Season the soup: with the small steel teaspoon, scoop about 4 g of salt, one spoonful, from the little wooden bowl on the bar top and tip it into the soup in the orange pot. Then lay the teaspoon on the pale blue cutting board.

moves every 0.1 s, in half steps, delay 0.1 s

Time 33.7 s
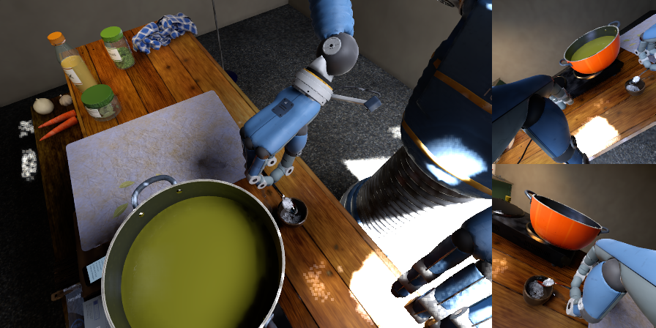C555 R503642339484597483416477451000t530562676i534585678m511572605r482568593e544538468 L570612281500600500587500550153t527517696i537333698m507332700r478331694e701510266

R513494485542500529500
R516500482540500528500
R515504483536500526500
R515508483531500520500
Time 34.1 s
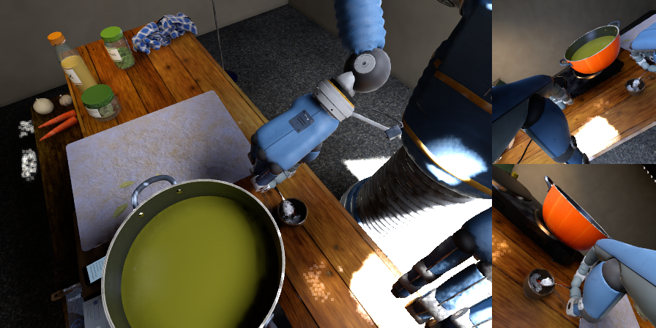C555 R504642337469595506419476446000t530562676i534585678m511572605r482568593e551530448 L571612281500600500587500550153t527517696i537333698m507332700r478331694e701510266

R509510489517500512500e513508432
R503512492501500501500e493522476
R500514497486500491500
R499512499473500484500
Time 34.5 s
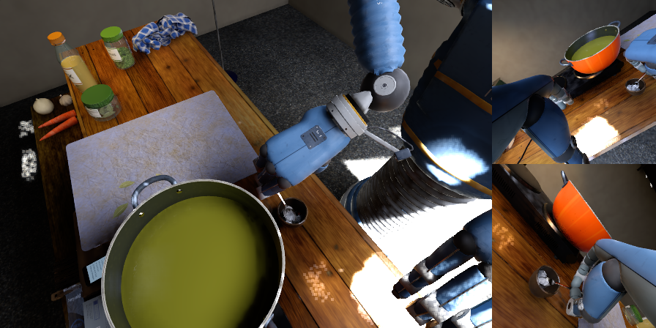C555 R505644335465593511420476445000t530562676i534585678m511572605r482568593e553530442 L571613281500600500587500549153t527517696i537333698m507332700r478331694e701510266

R497510503469500480500
R496510507468500478500
R494510511468500478500
R494510514466500479500
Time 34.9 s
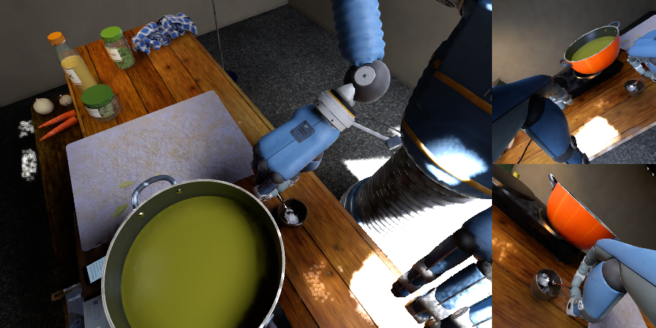C555 R505647334476597495417477449000t530562676i534585678m511572605r482568593e547535453 L571612281500600500587500549153t527517696i537333698m507332700r478331694e701510266

R493510515466500479500
R494512517468500478500
R493512515468500478500
R493512515468500478500
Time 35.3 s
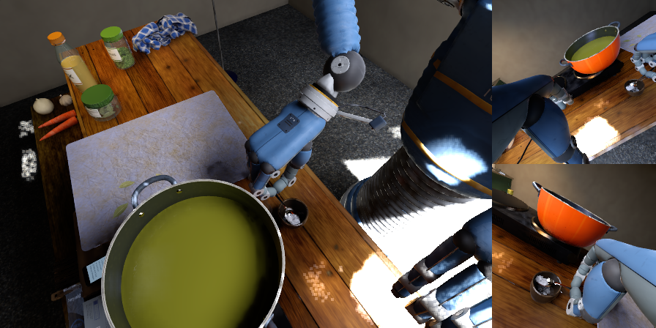C555 R504649335488597477414478453000t530562676i534585678m511572605r482568593e542543467 L571612281500600500587500549153t527517696i537333698m507332700r478331694e701510265

R493508515469500480500
R493500518471500481500
R493490515476500484500
R495484513480500488500
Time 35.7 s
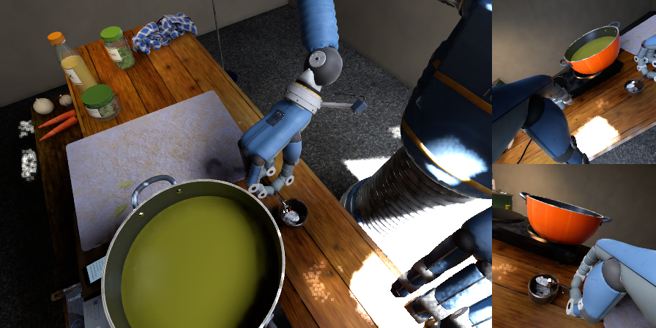C555 R503650337499592461412481456000t530562676i534585678m511572605r482568593e539552480 L570612281500600500587500549153t527517696i537333698m507332700r478331694e701510265

R498484507487500493500
hold
Rt500502499
Rt500501500m500499501r500499501
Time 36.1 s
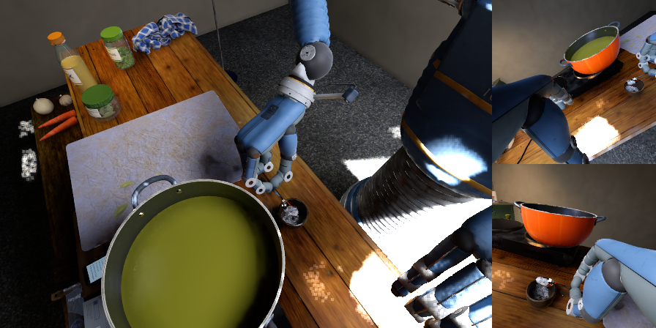C555 R503648337502590456412482457000t530562676i534585678m511572605r482568593e539555484 L570612281500600500587500549153t527517696i537333698m507332700r478331694e701510266

Rm500499502r500499502
R503496500r500499502
Rm500500502r500499502
hold
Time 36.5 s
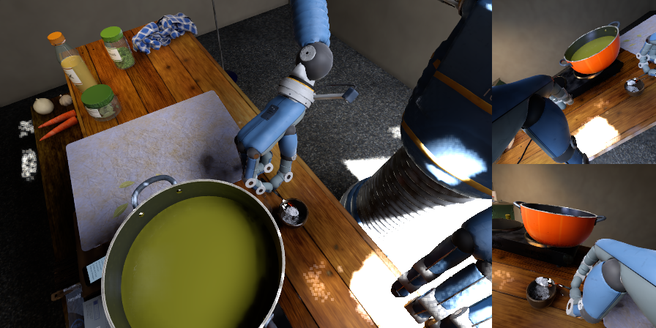C555 R503648337502590456411482457000t529562676i534585678m511571607r482567595e539555484 L570612281500600500587500549153t527517696i537333698m507332700r478331694e701510266

R501496501
hold
hold
hold
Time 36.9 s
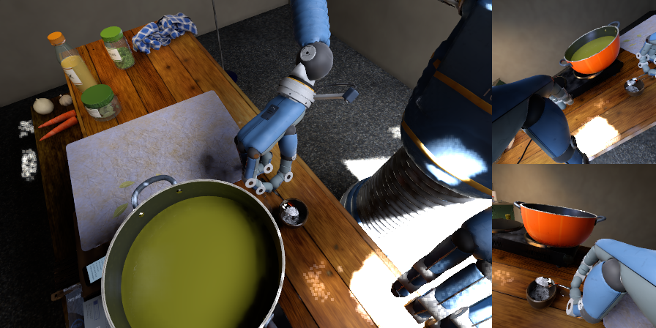C555 R503648337502590457411482457000t529562676i534585678m511571608r482566596e539554484 L570612281500600500587500549153t527517696i537333698m507332700r478331694e701510266

hold
R504498502496500496500
R504500502490500493500
R504502502483500488500
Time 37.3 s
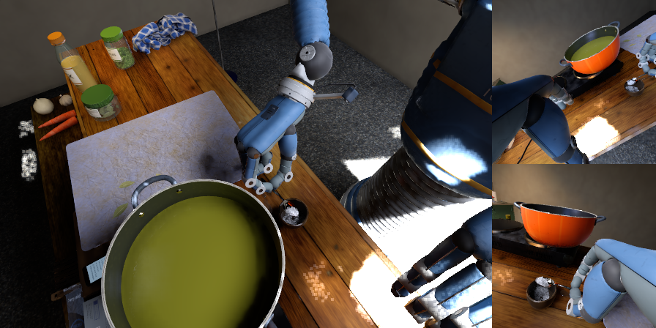C555 R503648337504589455411482457000t529562676i534585678m511571608r482566596e538555485 L570612281500600500587500549153t527517696i537333698m507332700r478331694e701510266

R504504502476500484500
R507504499469500480500
R508508500465500475500
R510508499462500475500t500502499
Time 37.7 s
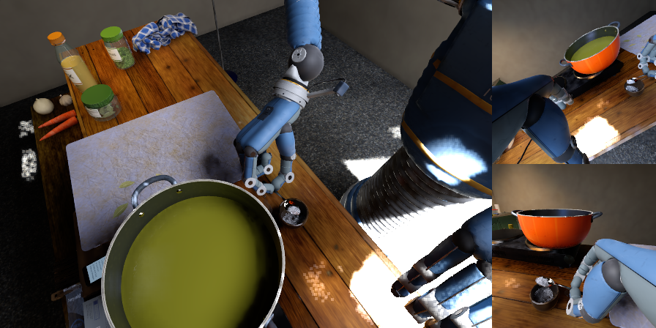C555 R505649336513581443410486460000t529562676i534585678m511571608r482566596e537565492 L570612281500600500587500549153t527517696i537333698m507332700r478331694e701510265

R510508499461502474500t500503499m500500499r500501499
R513508496458502474500m500500498r500501498
R514506495458502474500i500496498m500501497r500501498
R514504492460500475500r500501498
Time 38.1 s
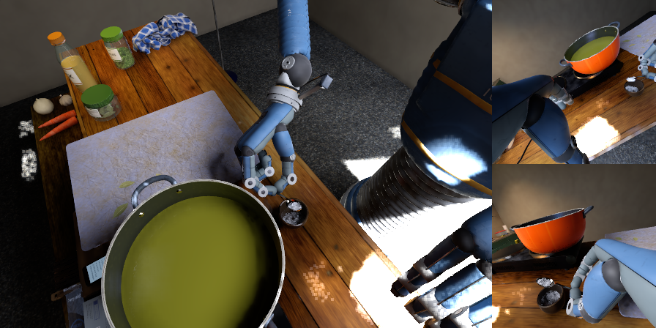C555 R507650334524564427408492463000t529562676i534585678m511571606r482567594e536583501 L570612281500600500587500549153t527517696i537333698m507332700r478331694e701510265

R516502490464500477500
R513500490469500480500
R511500492475502482500e511600512
R506496500489502494500e507562504
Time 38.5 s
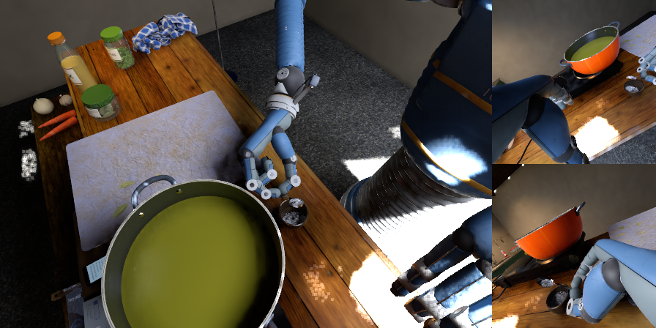C555 R509650332531547417407497463000t529562676i534585678m511572605r482568593e538600505 L570612281500600500587500549153t527517696i537333698m507332700r478331694e701510266

R501494507504502504500
R497488514519500515500i500497499e492456486
R495486515531500520500t500502499r500499501e486416477
R494482517538500525500m500499501e486394471 Le484504498
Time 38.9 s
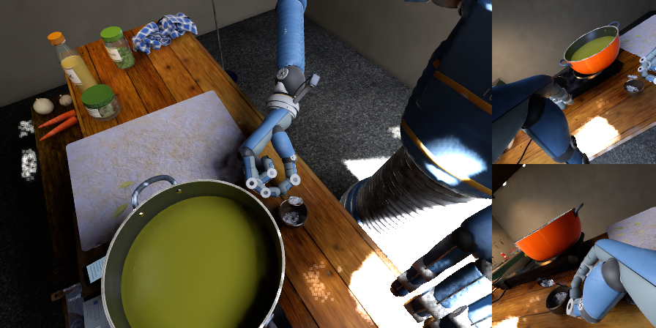C555 R508649333528553420407494464000t529562676i534584679m511572605r482568593e538598506 L570612281500600500587500549153t527517696i537333698m507332700r478331694e701510266

R494482517540500528500i501497498e487384460
R497480517542498529500t501503499e490386455
R495478515545498529500i501496498m500501499r500501499
R498476513545498529500
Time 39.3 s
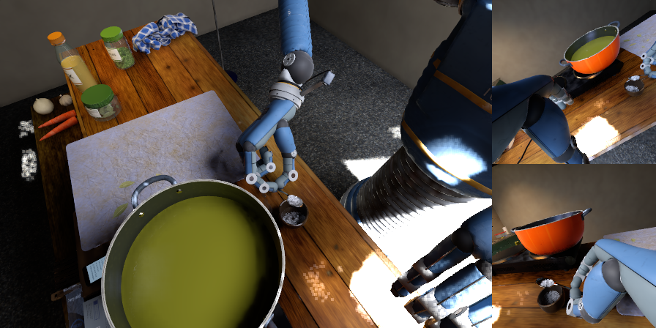C555 R506648337518573434408488462000t529562676i534584678m511571605r482567593e537581502 L570612281500600500587500550153t527517696i537333698m507332700r478331694e701510266

R500476508545500529500e499386429
R503474506545500529500
R503474503545500529500
R506472500545500529500
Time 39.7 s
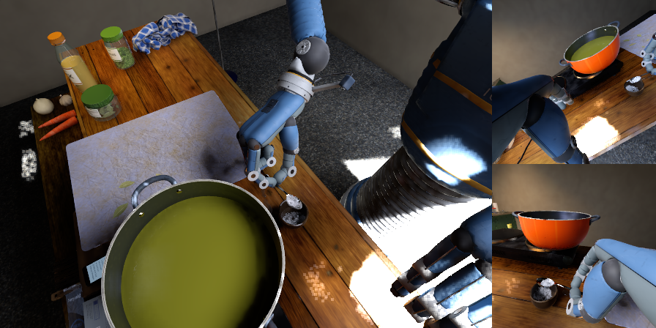C555 R505645339504588453411482459000t529562676i534584679m511572604r482568593e537563492 L570613281500600500587500550153t527517696i537333698m507332700r478331694e701510266

R507474496545500529500
R507476493545500529500
R510482490545500529500
R510486487545500529500
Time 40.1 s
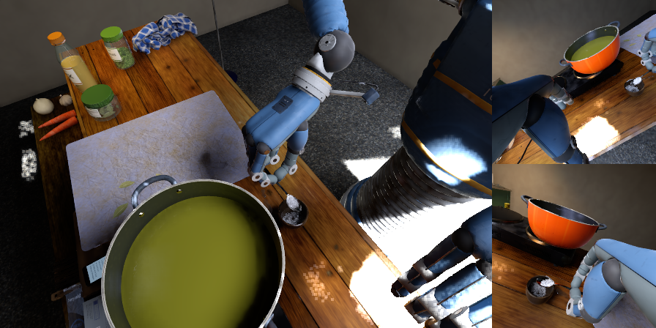C555 R505642340489596476414478454000t529562676i534584679m511572604r482568593e540549477 L570612281500600500587500550153t527517696i537333698m507332700r478331694e701510266

R512490486543500528500
R512494483543500528500
R513498482540500528500e527462372
R515502481536500526500e525476379
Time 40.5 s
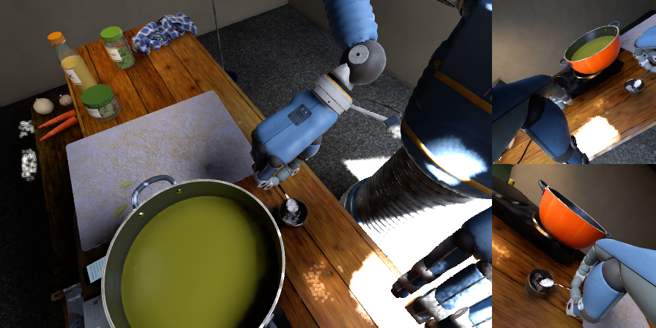C555 R506642338473596499417477448000t529562676i534584679m511572604r482568593e544539458 L571612281500600500587500550153t527517696i537333698m507332700r478331694e701510266

R515508483532500522500
R513512490517500512500
R513514496501500501500
R510512502485500490500
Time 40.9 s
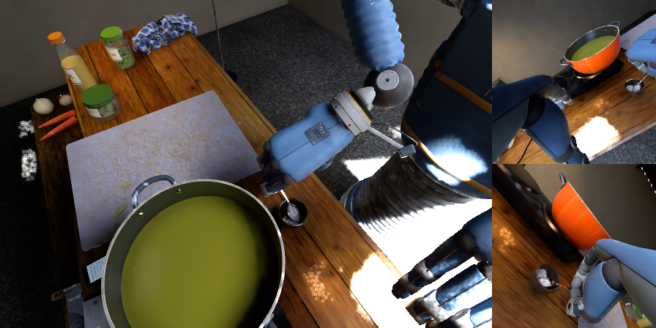C555 R508644336465593512419476446000t529562676i534584679m511572604r482568593e547537446 L571613281500600500587500550153t527517696i537333698m507332700r478331694e701510266

R507512504475498482500
R501510507469498480500t500503499i500497498
R498510510468498478500
R495510513468500478500
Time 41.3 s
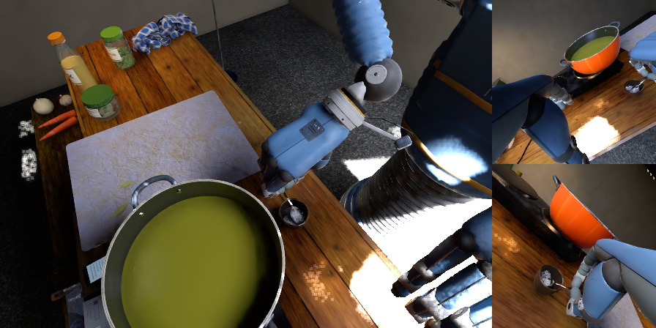C555 R509646336474597497417477449000t529562676i534584678m511572604r482568593e543542456 L571612281500600500587500549153t527517696i537333698m507332700r478331694e701510266

R494510514468500478500
R494510514468500478500m500499501r500499501e473560581
R494512514468500478500e474566580
R493514515468500478500i501496498
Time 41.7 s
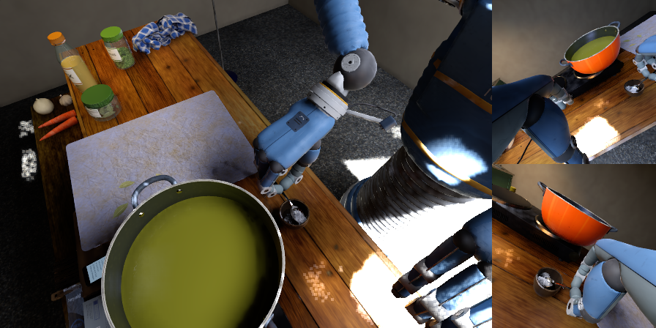C555 R509648336487597480415479452000t529562676i534584678m511571605r482567593e539550470 L571612281500600500587500549153t527517696i537333698m507332700r478331694e701510265

R493512515468500478500m500500499
R491508517468500481500r500501499
R491500517471500481500
R493492515475502485500
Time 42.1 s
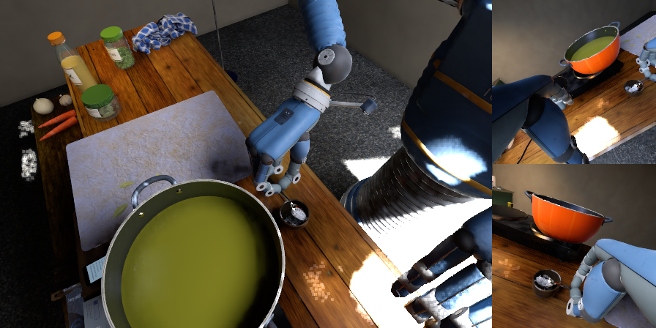C555 R508650338498593463412481456000t529562676i534584678m511571604r482568593e537559483 L570612281500600500587500549153t527517696i537333698m507332700r478331694e701510265

R494484511480502488500
R500484506487500493500
Ri500497498
R503494500499500499500m500500501r500499501
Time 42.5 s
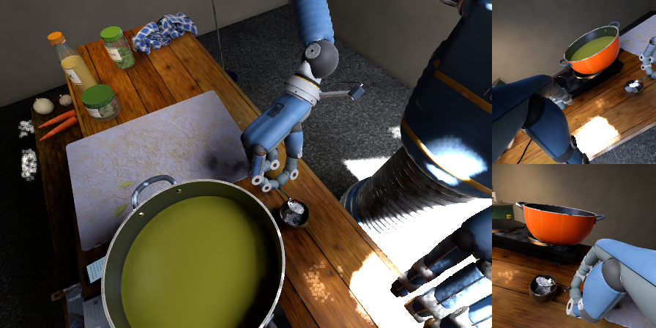C555 R507648339504589455411482458000t529562676i534584678m511571604r482568593e537563490 L570612281500600500587500549153t527517696i537333698m507332700r478331694e701510265

R501496501
Rt500502499i500498499m500500503r500499502
Rm500500503r500499503
Rm500500503
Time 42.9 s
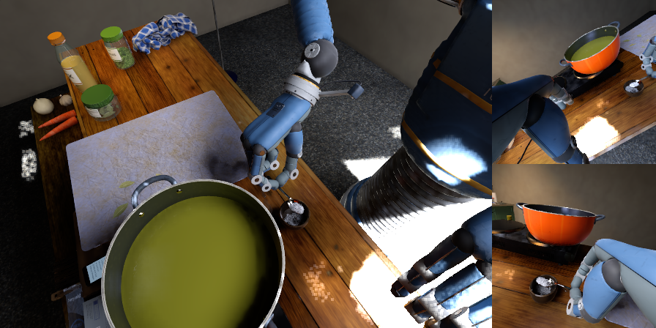C555 R507648339503589455411482458000t529562676i534585678m511571607r482567595e537563490 L570612281500600500587500549153t527517696i537333698m507332700r478331694e701510266

Rr500500502
hold
hold
hold
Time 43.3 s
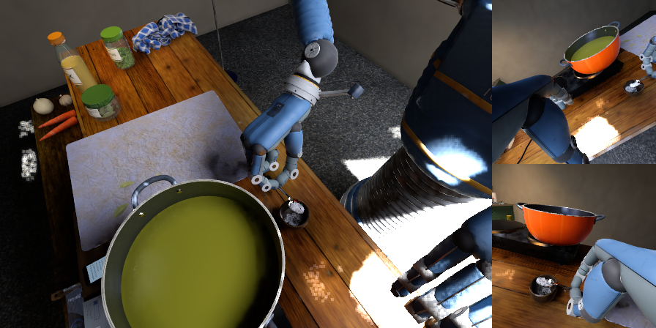C555 R507648339503589455411482458000t529562676i534585679m511571608r482567597e537563490 L570612281500600500587500549153t527517696i537333698m507332700r478331694e701510266

hold
R503498500496500496500
R503500500490500493500
R503504497482500487500
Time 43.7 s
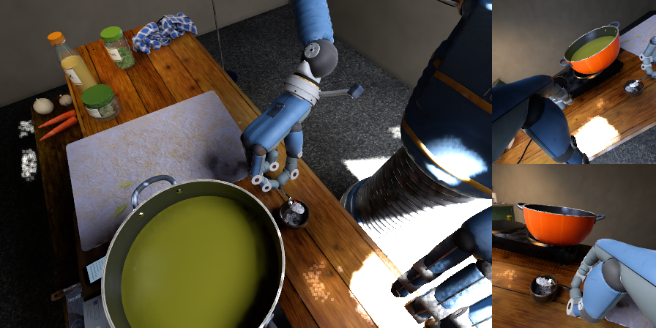C555 R507648338505589454411483458000t529562676i534585679m511571608r482567597e537564490 L570612281500600500587500549153t527517696i537333698m507332700r478331694e701510266

R503506497476500484500
R502508496469500480500
R503510494464500477500m500500501
R503510494460500475500
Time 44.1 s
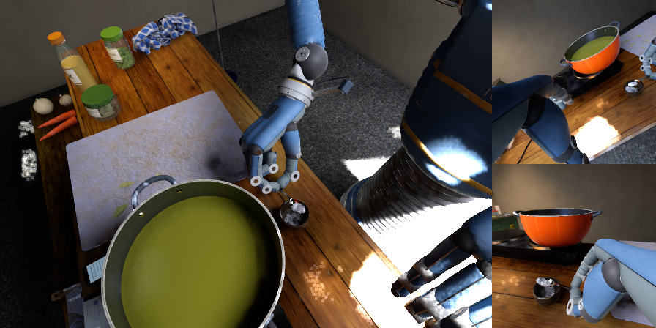C555 R508650336514580441409487460000t529562676i534585679m511571609r482567597e536573496 L570612281500600500587500549153t527517696i537333698m507332700r478331694e701510265

R506510492458500474500i501497498
R507508490458500474500t501503499i501496498m500500498r500500499
R507506487458502474500m500500497r500500497
R509502486460502475500m500500497r500501497
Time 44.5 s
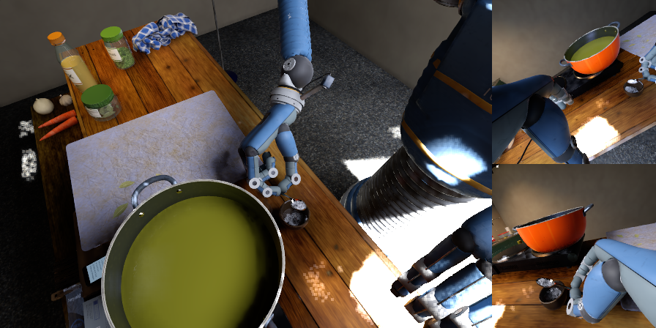C555 R509650334526562425408493462000t529562676i534584679m511571607r482567596e537589503 L570612281500600500587500549153t527517696i537333698m507332700r478331694e701510265

R510502485462502475500m500501497r500501497
R510500485466502479500
R507498487473502484500e514602503
R504496496489502494500e508560500
